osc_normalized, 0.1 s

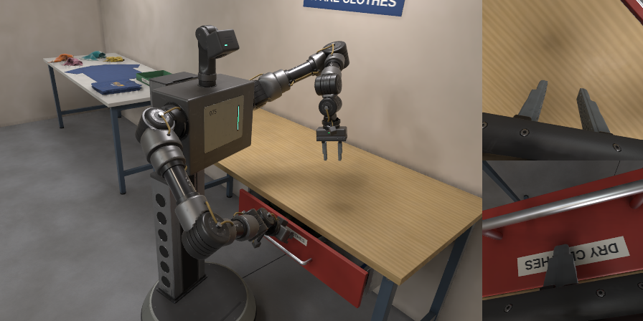R 401 81 106, 19 76 -62, -97 25 0, 0. L 424 323 359, 20 0 -98, -94 -27 -20, 45. Base. Camera 917 -947 968, -54 72 -44, 79 61 4

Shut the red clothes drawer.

[0.008, 0.024, 0.000, 0.000, 0.000, 0.000, 1.00, 0.000, 0.000, 0.000, 0.000, 0.000, 0.000, 0.19, 0.000, 0.000, 0.000]
